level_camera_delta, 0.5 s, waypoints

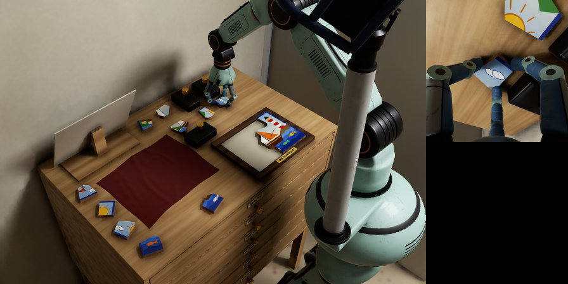R 36 1009 1297, 0 100 -1, -71 1 71, 48, tips 0 -32 146, 27 15 146, -29 17 147. Base. Camera 1027, 0 69 73, 100 0 0

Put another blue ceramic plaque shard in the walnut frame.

R515469484500520500485t500506498i493496498m508495497 B500500500
